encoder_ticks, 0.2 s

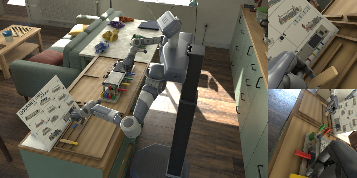R joints 82 85 -91 114 112 -65 -49, 361 -222 161, 0 0 -100, 26 96 0, 0, tips 21 44 80, 18 45 123, 6 43 75, -10 40 66, -23 39 59. L joints 72 67 -96 87 70 -42 -4, 545 311 50, 8 -2 -100, -93 36 -8, 8, tips 15 -30 124, 15 -62 125, 7 -45 62, -10 -42 56, -22 -42 51. Torso joints 608. Base. Camera -85 1356 1154, 20 -79 -58, -96 -27 3
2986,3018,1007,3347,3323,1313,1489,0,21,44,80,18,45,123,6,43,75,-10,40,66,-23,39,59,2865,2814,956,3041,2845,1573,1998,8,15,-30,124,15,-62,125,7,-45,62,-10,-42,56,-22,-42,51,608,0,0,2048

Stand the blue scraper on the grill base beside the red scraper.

2986,3018,1007,3347,3322,1314,1489,0,22,44,80,17,48,124,6,43,75,-10,40,67,-23,39,59,2867,2794,957,3083,2684,1546,2206,0,16,-41,121,17,-52,123,7,-45,62,-10,-43,55,-21,-42,51,608,0,0,2048
